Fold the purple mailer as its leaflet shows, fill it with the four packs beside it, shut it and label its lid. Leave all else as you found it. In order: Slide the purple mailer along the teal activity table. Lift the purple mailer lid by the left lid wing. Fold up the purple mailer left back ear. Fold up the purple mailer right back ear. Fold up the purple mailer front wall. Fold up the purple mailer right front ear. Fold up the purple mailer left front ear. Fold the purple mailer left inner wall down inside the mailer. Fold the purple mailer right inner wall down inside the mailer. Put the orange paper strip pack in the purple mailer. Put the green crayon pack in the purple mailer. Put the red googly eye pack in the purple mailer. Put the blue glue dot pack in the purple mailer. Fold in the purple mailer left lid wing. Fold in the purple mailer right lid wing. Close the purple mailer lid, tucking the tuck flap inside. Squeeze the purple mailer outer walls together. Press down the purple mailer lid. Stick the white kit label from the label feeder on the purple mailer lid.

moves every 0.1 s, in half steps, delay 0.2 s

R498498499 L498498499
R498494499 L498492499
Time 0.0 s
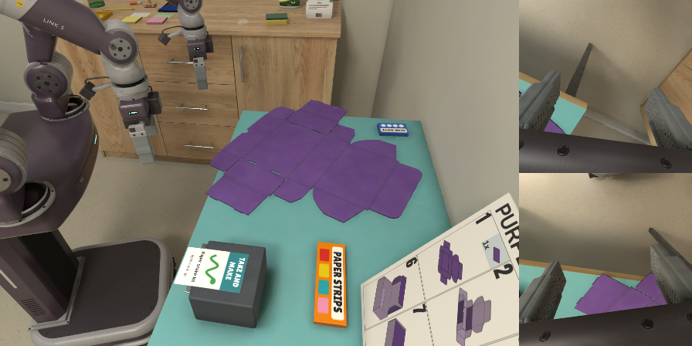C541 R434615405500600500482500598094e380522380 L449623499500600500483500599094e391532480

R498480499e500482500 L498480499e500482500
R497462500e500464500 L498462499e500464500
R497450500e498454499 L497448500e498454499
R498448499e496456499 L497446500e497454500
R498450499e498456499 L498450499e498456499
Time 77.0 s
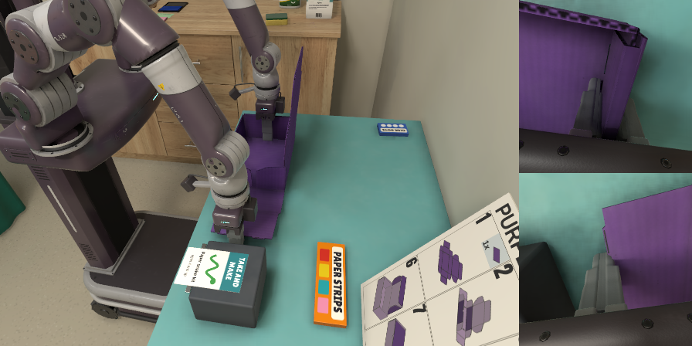C541 R482648364500600501518499598000e444535381 L499650458500600495519504598013e465534475

R505458519521500497500 L497518500503500503500
R505454522524502496500 L497518500503500503500
R505452525525502495500 L497518500504500501500
R506454524522500495515
R505458525518500497500
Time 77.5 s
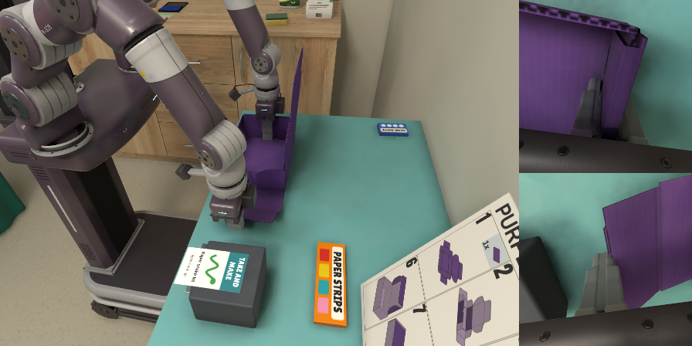C541 R482638368503599517518483597000e440530379 L499650459501600498519502598013e464534474

R507462529514500499518 L496518502502500501500
R506468534
R508474538503500500515
R508480543503500500500
R509488549506500499516
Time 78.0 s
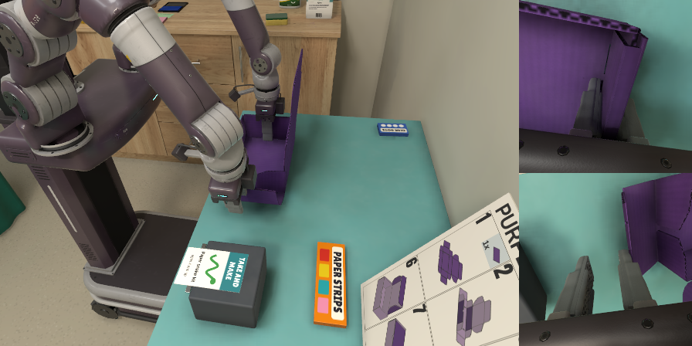C541 R484628375505595530517469594030e436526380 L499650459501600500519500598013e464534473

R509496552508500499500
R510506553513500497515
R508516553519500495500
R505524556525500495500
R504526558529500496500
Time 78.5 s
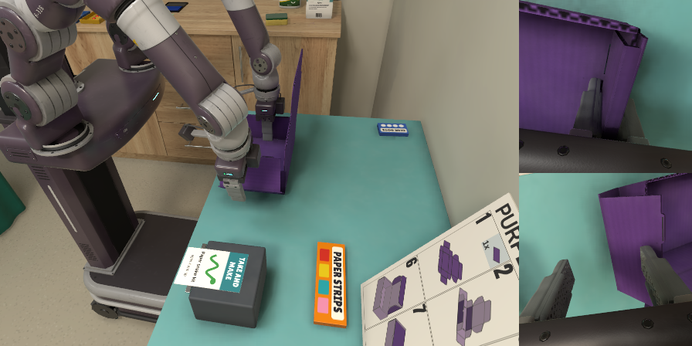C541 R486625387506593536517464592075e436524385 L499650459501600499519500598013e464534473

R508522559527500496500
R511514556515500497500
R512504551501500498495
R511500543485500503500
R507502532472498505487
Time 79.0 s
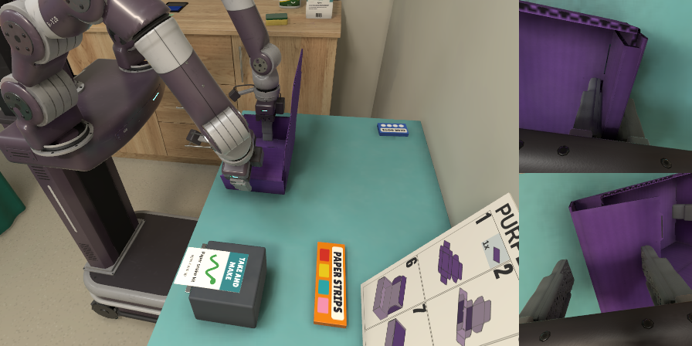C541 R488630402510583554515445582075e441529386 L499650459501600499519500598013e464534473

R505506522468498507500
R503512513466500506483
R502516504468500504500
R500518497468500504496
R499524494466500506500
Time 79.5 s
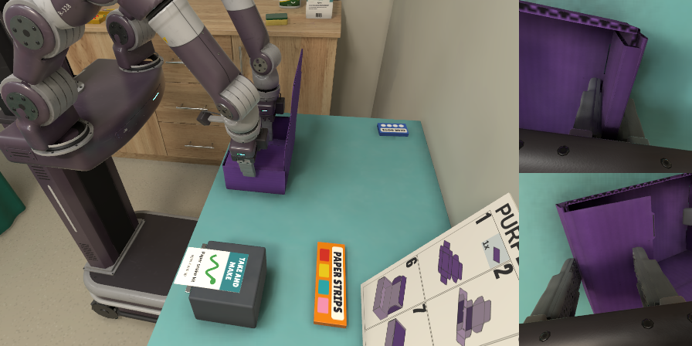C541 R490632410506594535517465592058e441526397 L499650459501600499519500598013e464534473

R501530493468500507496
R503532490471498507500
R506534490476500504496
R503536490485500503500
R499536492
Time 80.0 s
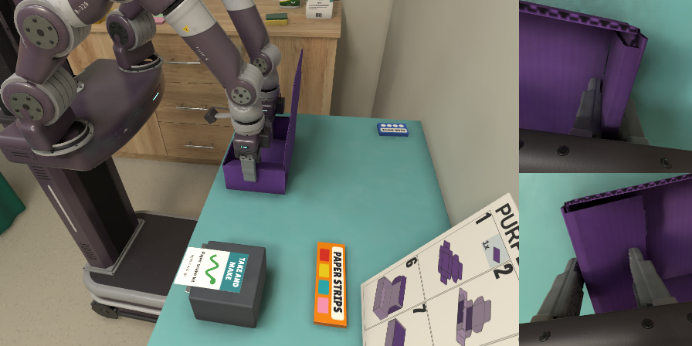C541 R490638408501600507518493598050e445528405 L499650459501600499519500598013e464534473

R498532493
R498526496500500500489
R499516494
R498508493500500500486
R498500490
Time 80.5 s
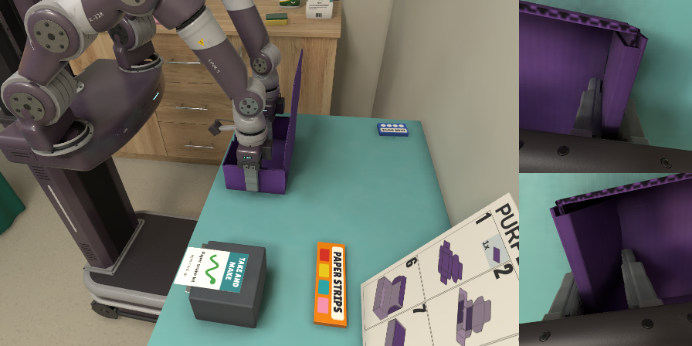C541 R490647407500600500518500598036e449534406 L499650459501600499519500598013e464534473

R498500490498500499490
R498498490497500500490
R499496494497500500491
R500494497497500500492
R500494500497500500493
